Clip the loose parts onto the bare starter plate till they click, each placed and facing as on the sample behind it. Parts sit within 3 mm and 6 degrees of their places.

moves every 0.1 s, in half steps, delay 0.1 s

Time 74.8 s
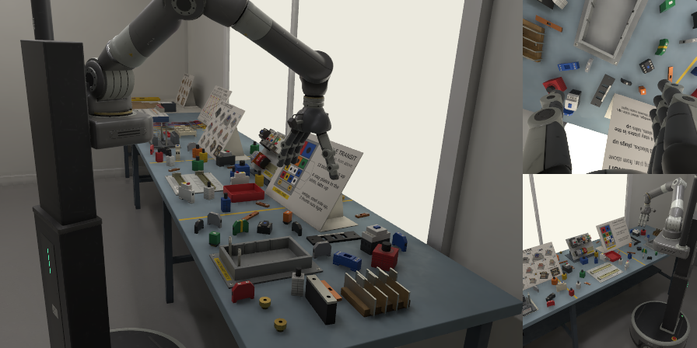C516 R535583568500600500432500573152t500408676i530590678m500590678r470590678e450469544

hold
Ri500503499r500503499
Ri500513494r500513494
Ri500520490r500520490
Ri500528483r500528483
Ri500521485r500521485
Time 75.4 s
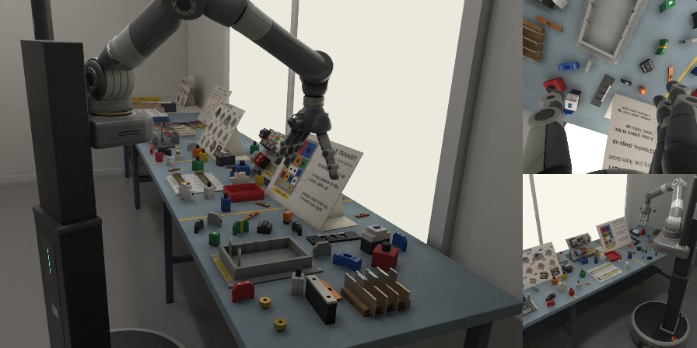C516 R535583568500600500432500573152t500407676i530611668m500590678r470611668e450469544

Ri500511491r500511491
Ri500505496r500505496
hold
Rt500501500i500507494m500499500r500507494
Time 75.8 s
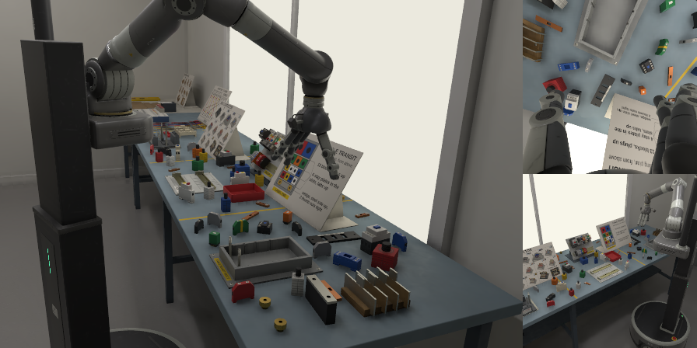C516 R535583568500600500432500573152t500407676i530620661m500590678r470620661e450469544

R497500514498502501500t500509500m500491500
R495500532499506503500t500512500i500503497m500488500r500503497
R492508559497516507500t500511499m500489499
R488518581496526512500t500509499m500490499
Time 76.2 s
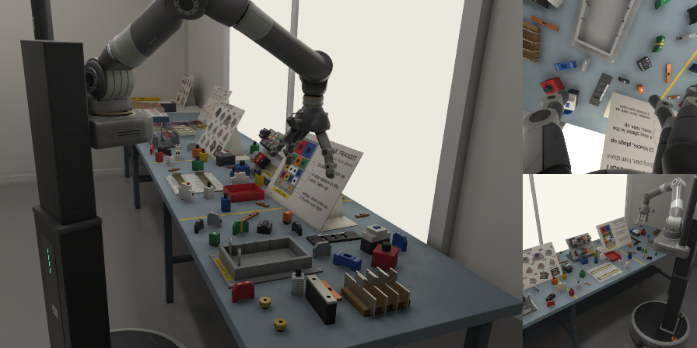C516 R533585578496600499439498579133t500420676i530624657m500577678r470624657e452469548

R488546586497532517500t500507500m500489500
R491580569496538519500t500507500m500488500
R497606541497532517500t500507500m500488500e560580524
R500618517500522510500t500507500m500488500
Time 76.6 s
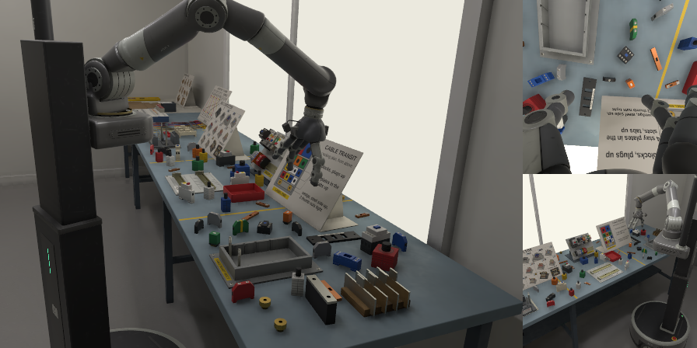C516 R531600590484599499459494591114t500427676i530625657m500564678r470625657e465481557

R498614501501512504500t500508500m500488500
R499604498t500508499m500488500
R500582500t500509500m500488500
R500558500t500509500m500489500
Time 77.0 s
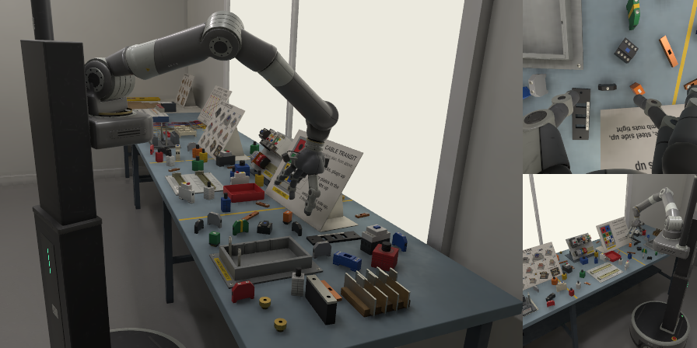C516 R531623591481598500464493593090t500436676i530625657m500549678r470625657e472496558

R501530497t500510500m500495500
R499510498t500510500m500496500
R500500500t500510500
Rt500510500
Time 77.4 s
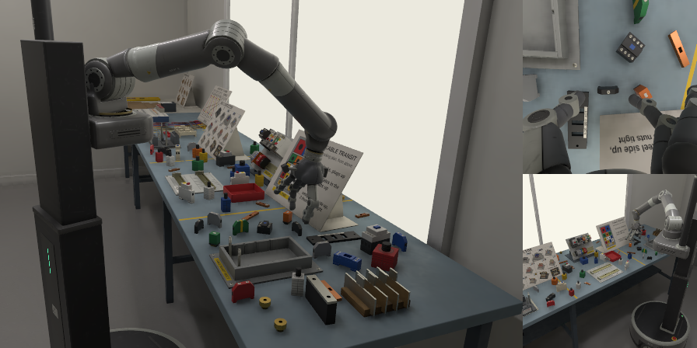C516 R531627590481598500464493593073t500446676i530625657m500543678r470625657e473499558

Rt500504500i500499501m500492499r500499501
Rt500515498i500494505m500474494r500494505
Rt500501500i500501500m500499500r500501500
Rt500502500m500509502
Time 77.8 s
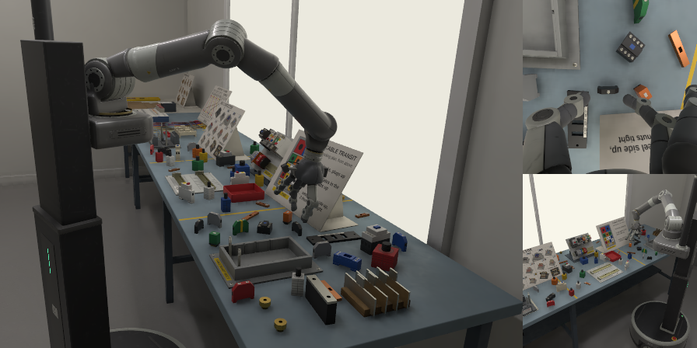C516 R531627590482598500464493593047t500457675i530622660m500528675r470622660e473499558

Rm500515503
hold
R500502500
R497514499503498493500
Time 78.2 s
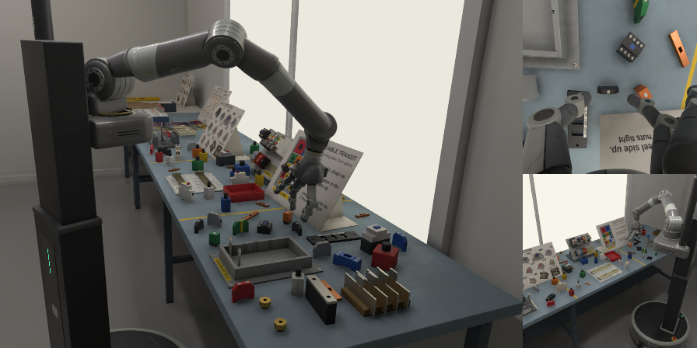C516 R531627590482598500464493593064t500455676i530625657m500542678r470625657e473499558

R496528498507496486500
R493544497510494479500e487506460
R494554499510494479500e489516459
R496550501508496487500
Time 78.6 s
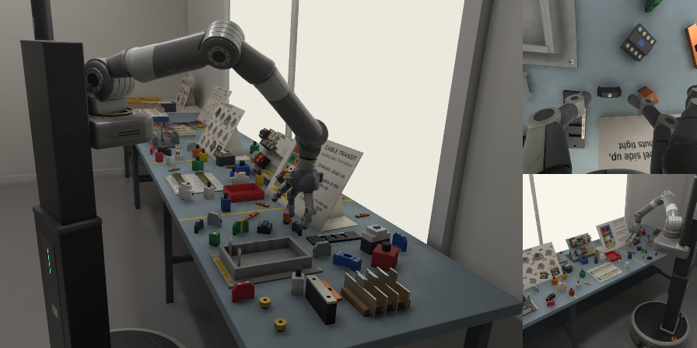C516 R531637590495600505459493591064t500455676i530625657m500542678r470625657e471501552

R497538499
R498520501
R500506500
R500500500499500498500
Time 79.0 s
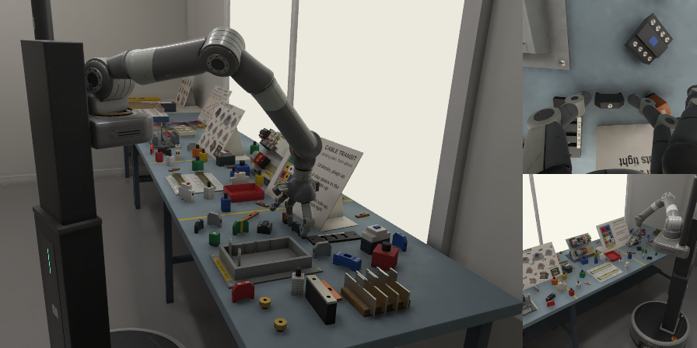C516 R530642590496600507459492591064t500455676i530625657m500542678r470625657e471504550

hold
hold
Rt500503500m500496500
Rt500512500m500488500
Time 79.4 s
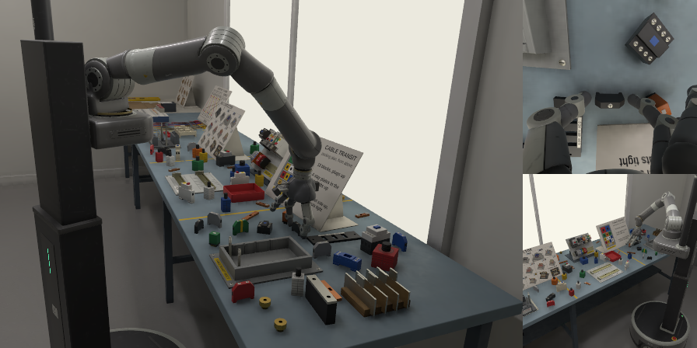C516 R530642590497600506459493591063t500455676i530625657m500542678r470625657e471503551

Rt500512500
Rt500504500i500499501m500494499r500499501
Rt500515496i500495504m500477493r500495504
Rt500528491i500493506m500458482r500493506
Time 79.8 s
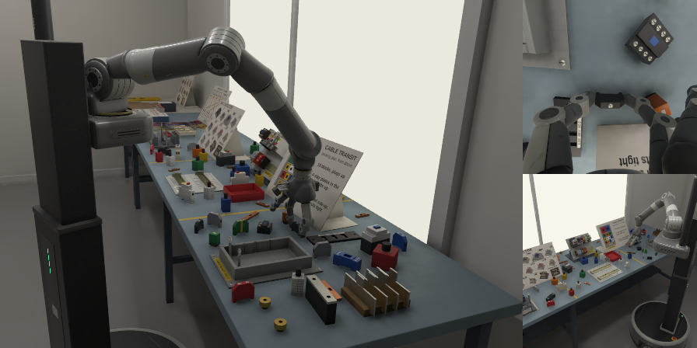C516 R530642590497600506459493591045t500463676i530623658m500532678r470623658e471503551

Rt500535487i500492506m500451476r500492506
Rt500532488i500492506m500454478r500492506
Ri500492506m500455480r500492506
Rt500529490i500492505m500458482r500492505
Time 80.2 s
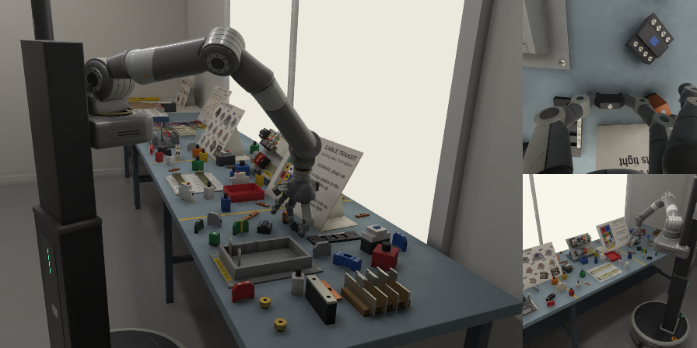C516 R530642590497600506459493591043t500465675i530614665m500531677r470614665e471503551

Rt500528491i500492505m500459483r500492505
R500498500t500527491i500492505m500461484r500492505
R500480500t500526491i500492505r500492505
R500458500i500492505m500462485r500492505
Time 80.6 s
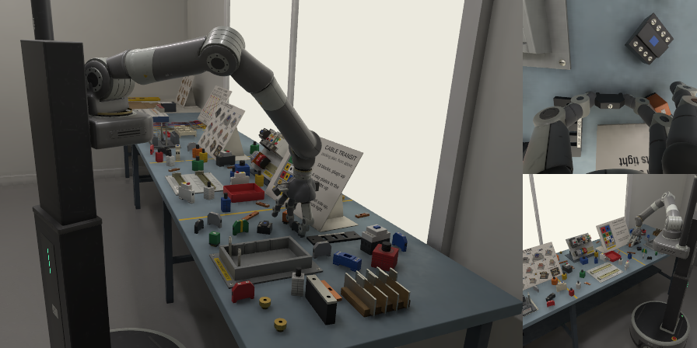C516 R530640590497600506459493591043t500465675i530604672m500531677r470604672e471502551

R493430507500504500500t500526492i500491504r500491504
R485408517500506500500
R462412540500512500500
R440430565501518502500e473428521
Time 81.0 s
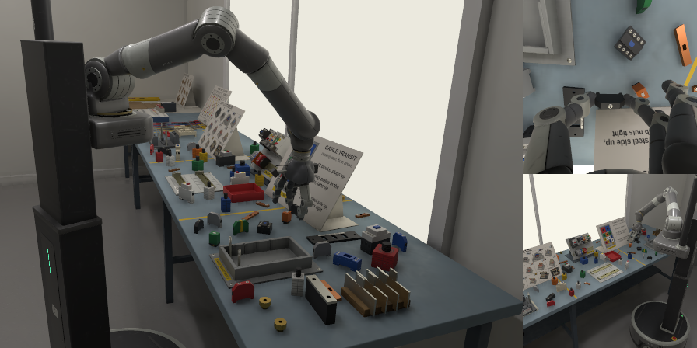C516 R526623595498600507464493593043t500465675i530595676m500531678r470595676e466487552

R425460582499522503500e482442534
R420484589499524503500t500525492i500500501m500463485
R418498592500526500500
R418500592500528500500r500500501
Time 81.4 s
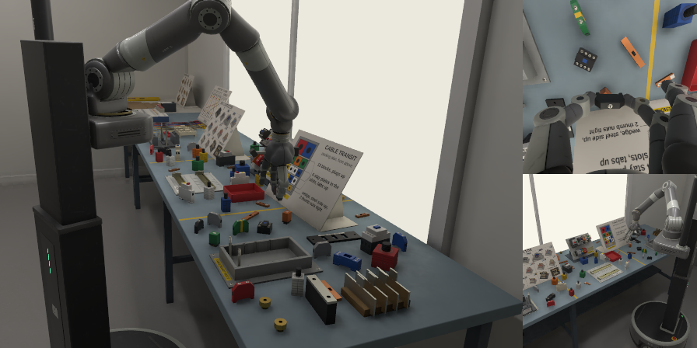C516 R509617614499600507481493598043t500465675i530595676m500531678r470595676e463475563

R415500592501530502500i500499500
R415498592501532502500e493470575
R417498591501534502500
R418500592501534502500
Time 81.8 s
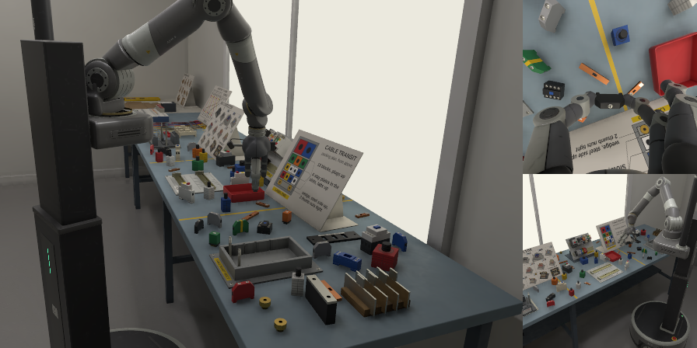C516 R490617635500600507506493600043t500465675i530594676m500531678r470595677e461467581

R417500591500536500500
R415500592500536500500
R415500592500536500500
R417500591501538502500e463488598
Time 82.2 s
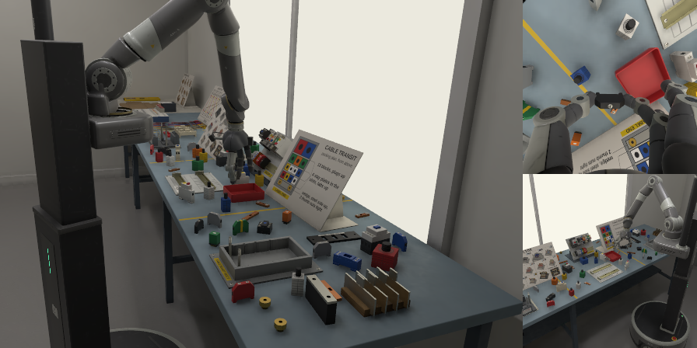C516 R471617655503600506533493594043t500465675i530594676m500531678r470595677e454462606

R418498592501538502500e458492591
R415498592500536500500e452496593
R415498592500536500500e447500589
R417500591501534502500
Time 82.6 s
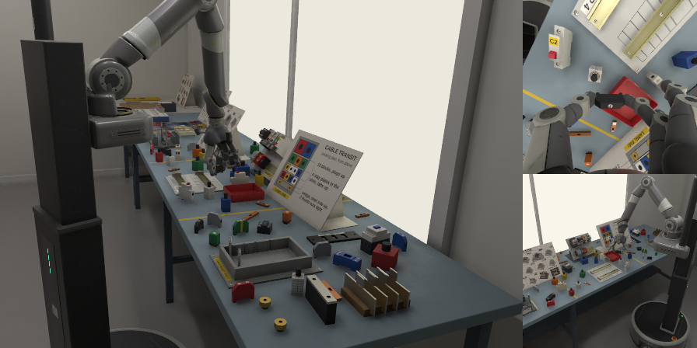C516 R453617676504600505558493581043t500465675i530594676m500531678r470595677e443460626

R418500592501534502500
R417500591500534500500
R415498592500532500500
R416498594500530500500
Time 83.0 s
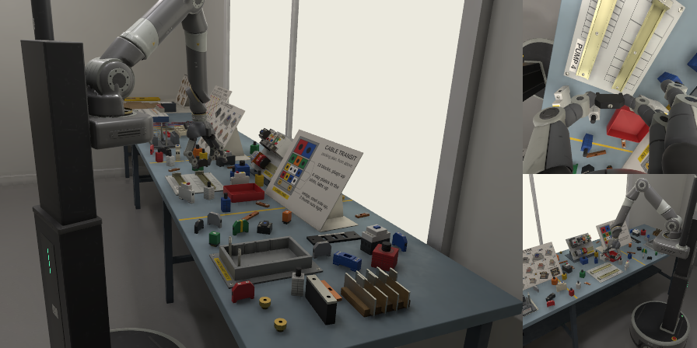C516 R434617696505600504578494563043t500465675i530594676m500531678r470595677e430463643

R419498591500528500500
R418500590503524501500e452526554
R418504592503522501500e455534555
R420514589500522500500e452542557
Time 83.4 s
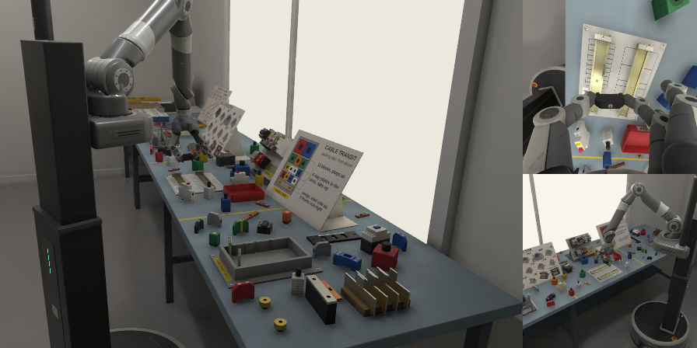C516 R416617717506600503589494546043t500465675i530594676m500531678r470595677e419469656

R436540573500516500500
R455564555503510501500
R478562532503506501500
R495546513
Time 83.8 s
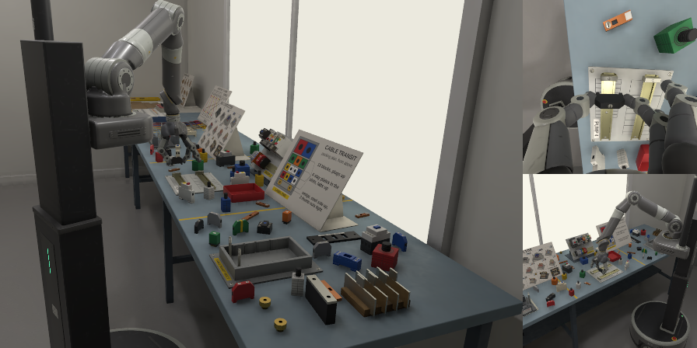C516 R405629730506600502593494537043t500465675i530594676m500531678r470595677e411482668

R502526503
hold
R502500499500500500500
hold
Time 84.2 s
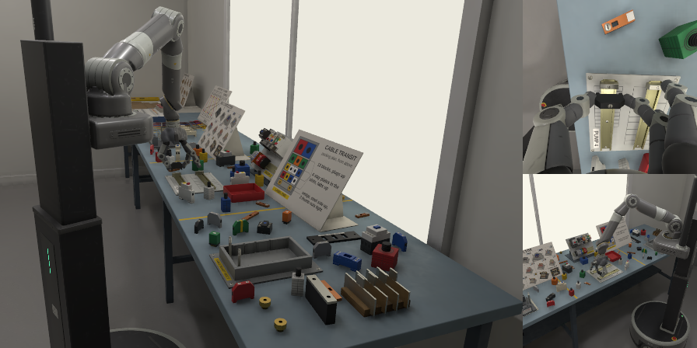C516 R405632730506600502593494537043t500465675i530594676m500531678r470595677e411484670

hold
R501508497
R502516496502500499500
R504518495
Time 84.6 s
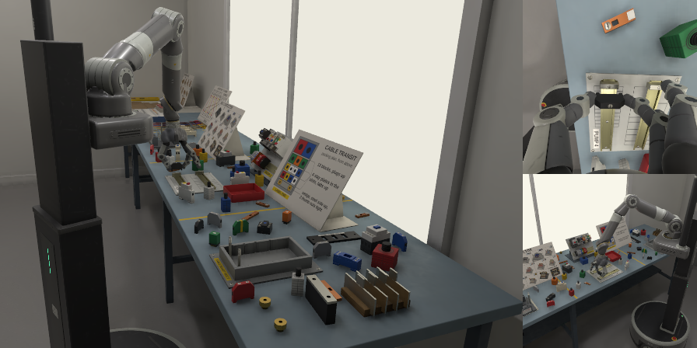C516 R405634730506600503593493537043t500465675i530594676m500531678r470595677e411485670

R502516496
hold
R502502499
hold
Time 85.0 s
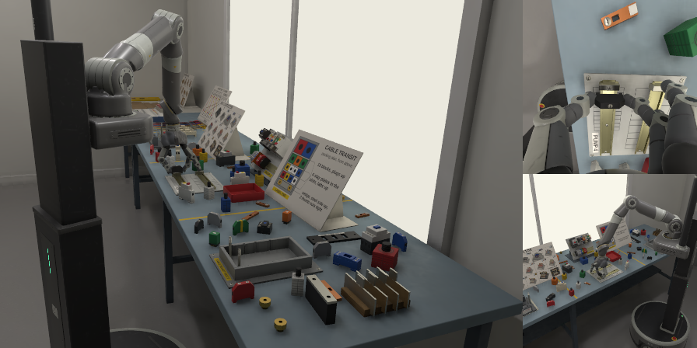C516 R405636729506600503593493537043t500465675i530594676m500531678r470595677e411486671

hold
hold
R499508503498498501500
R499516503
R499516503
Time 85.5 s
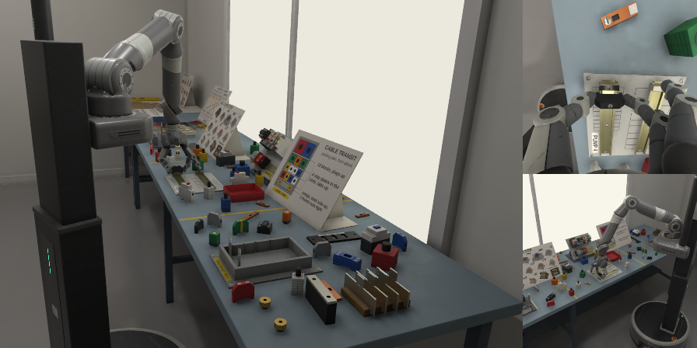C516 R405637729506600502593494537043t500465675i530594676m500531678r470595677e411488671

R499512503
R500510500
R500512500
R500516500
